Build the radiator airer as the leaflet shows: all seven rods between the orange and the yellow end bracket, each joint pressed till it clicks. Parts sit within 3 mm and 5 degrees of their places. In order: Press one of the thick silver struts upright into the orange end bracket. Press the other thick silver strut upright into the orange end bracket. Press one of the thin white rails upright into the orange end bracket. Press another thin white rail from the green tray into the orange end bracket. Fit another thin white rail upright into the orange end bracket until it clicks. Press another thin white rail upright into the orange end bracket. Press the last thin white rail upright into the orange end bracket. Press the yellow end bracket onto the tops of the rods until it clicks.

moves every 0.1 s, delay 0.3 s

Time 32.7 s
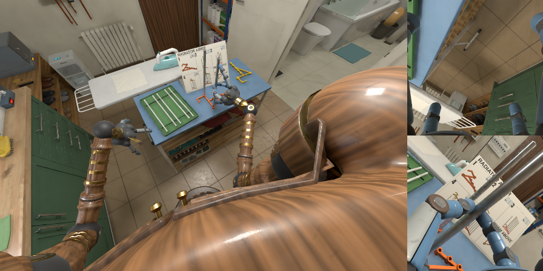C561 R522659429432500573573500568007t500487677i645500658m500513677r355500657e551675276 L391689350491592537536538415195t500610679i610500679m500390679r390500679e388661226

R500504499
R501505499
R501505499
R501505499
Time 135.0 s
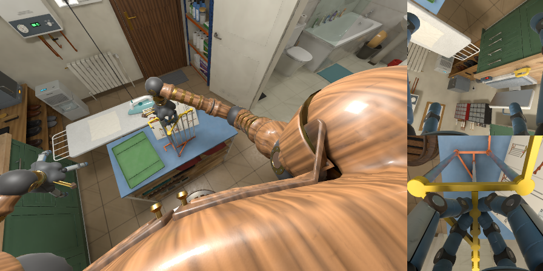C561 R447680373501600502518498598011t500484677i515500677m501515678r484500677e546639352 L324668288451582528533548419195t500610679i610500679m500390679r390500679e352598164

R502504499t502531477e501497503
R502504499t502531477e501497503
R501505499t502531477e501497503
R502506500t502530477e501497502
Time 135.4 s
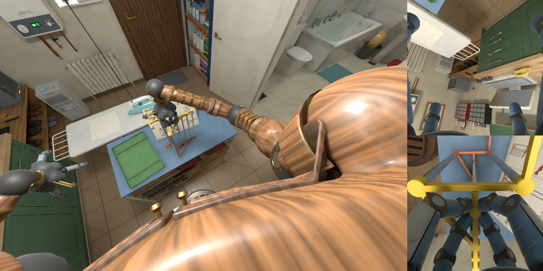C561 R447683373500600502518498598011t500485677i515500677m501515678r484500677e547638353 L324668288451582528533548419195t500610679i610500679m500390679r390500679e352598164

R502509500t502530477e501498502
R501511500t502530478e501499501
R501499500t500531477i456500462m499454460r542500464e498500499
R502499500500500501500
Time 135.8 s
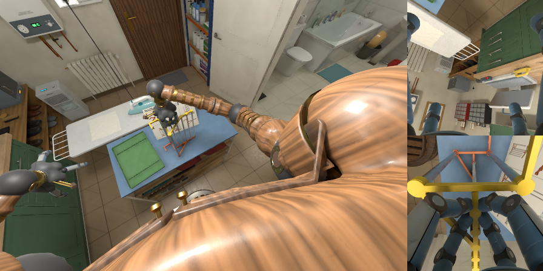C561 R447684374500600503518497598011t500485677i515500677m501515678r485500676e547636355 L324668288451582528533548419195t500610679i610500679m500390679r390500679e351598165

hold
hold
hold
hold
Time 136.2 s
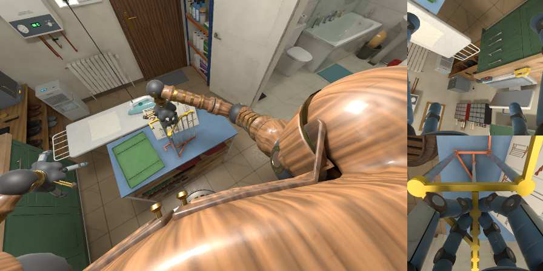C561 R447684374500600502518498598011t500485677i515501677m501515678r485499676e548637353 L324669288451582528533548419195t500610679i610500679m500390679r390500679e352598164

Rt500523485i466499475m499465474r531501477
Rt500507496i489500494m500489494r510500494
Rt500499500i501500500m500501500r499500500
Rt500499500r499500500
